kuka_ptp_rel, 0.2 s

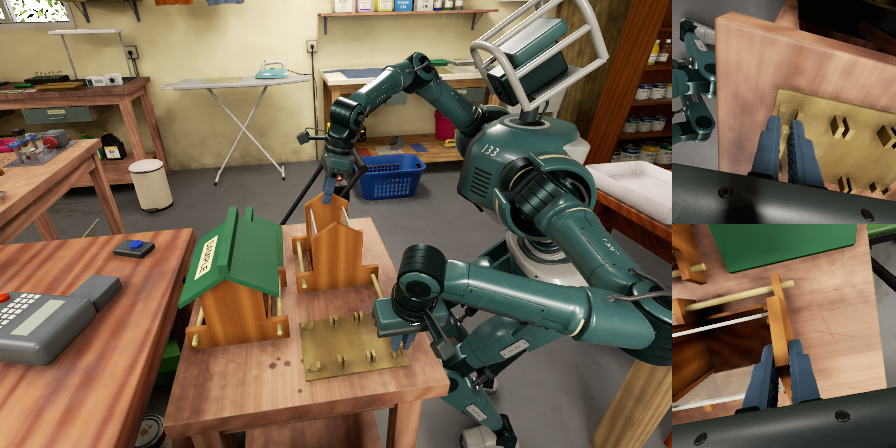R joints 130 -10 -123 67 -47 67 -133, 509 97 158, 25 6 -97, 24 -97 0, 12. L joints 124 98 -117 109 -79 91 -63, 343 443 37, 6 -25 -97, 97 24 0, 9. Torso joints 266. Base. Camera 412 920 560, 8 -86 -50, -100 -8 -2

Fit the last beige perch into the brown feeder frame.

R: GRIP(0.0)
L: PTP_REL {A1 -0.22, A2 -0.52, A3 -0.06, A4 0.41, A5 0.16, A6 -0.52, A7 0.77}
L: GRIP(0.0)
